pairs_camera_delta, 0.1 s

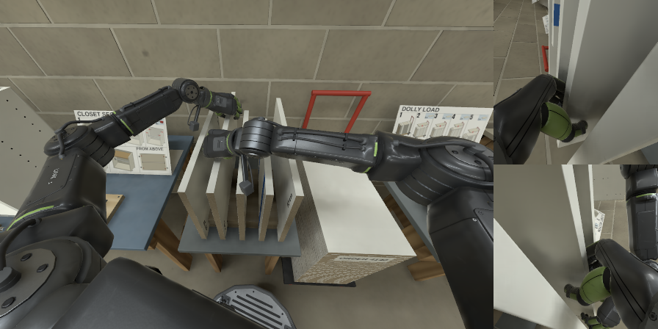R -78 -37 525, 3 1 100, -100 -3 3, 27, tips 15 26 124, 21 68 125, 4 68 125, -12 68 122, -27 70 109. L -70 -201 684, 5 1 100, -100 -3 5, 29, tips 15 -24 124, 21 -68 125, 4 -67 125, -12 -68 122, -28 -70 109. Base. Head 21 46. Camera 633, 0 -70 -72

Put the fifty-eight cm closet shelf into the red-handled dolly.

R: grip=-6 thumb thumb_x=+0 thumb_y=+4 thumb_z=+0 index index_x=+0 index_y=-4 index_z=+0 middle middle_x=+0 middle_y=-5 middle_z=+0 ring ring_x=+0 ring_y=-6 ring_z=+0 little little_x=+0 little_y=-5 little_z=+0 | L: position x=+0 y=+0 z=+0 grip=-6 thumb thumb_x=+0 thumb_y=-3 thumb_z=+0 index index_x=+0 index_y=+4 index_z=+0 middle middle_x=+0 middle_y=+5 middle_z=+0 ring ring_x=+0 ring_y=+5 ring_z=+0 little little_x=+0 little_y=+5 little_z=+0
